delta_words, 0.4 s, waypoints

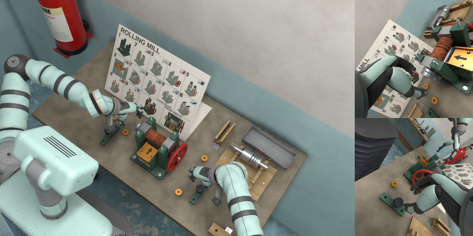R 65 1226 463, 0 100 -1, -80 0 59, 37, tips 12 15 104, 18 64 105, 3 64 105. L -175 1166 677, 0 100 0, -83 0 -56, 53, tips 13 -7 104, 17 -72 105, 4 -72 105. Base. Camera 1335, -1 86 51, 100 1 0

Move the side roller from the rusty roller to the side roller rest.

R right 1 up 18 tipaway 0 open 1t500499500i500500500m500500500 L right 26 down 10 near 6 ccw 18 open 1t500500500i500500500m500500500 B500500500
